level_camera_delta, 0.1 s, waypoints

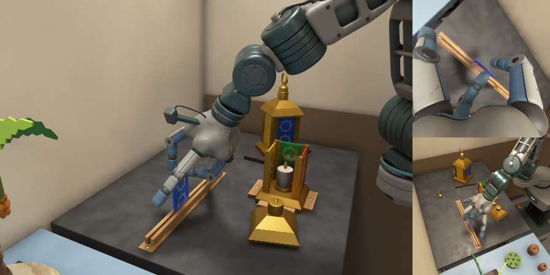R -35 320 601, -44 87 22, 44 0 90, 160, tips 0 -113 147, 39 0 158, 0 112 147, 9 0 141. Base. Camera 414, 0 36 93, 100 -1 0

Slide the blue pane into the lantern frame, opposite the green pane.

R500509500499501501500i500500500r500500501 B499500500
